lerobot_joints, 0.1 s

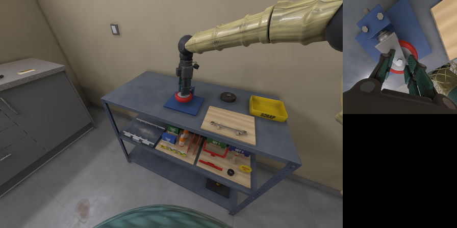R joints 128 5 56 81 134 73 116, 765 144 111, 0 0 -100, -85 -52 0, 34. Torso joints 469. Camera 131 25 467, 73 23 -64, 30 -96 0
{"j1.pos": 128.0, "j2.pos": 4.7, "j3.pos": 56.1, "j4.pos": 81.0, "j5.pos": 134.5, "j6.pos": 72.9, "j7.pos": 115.9, "grip.pos": 30, "t1.pos": 469.0}

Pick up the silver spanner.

{"j1.pos": 128.4, "j2.pos": 4.8, "j3.pos": 56.4, "j4.pos": 80.9, "j5.pos": 134.5, "j6.pos": 73.3, "j7.pos": 115.3, "grip.pos": 30, "t1.pos": 469.1}
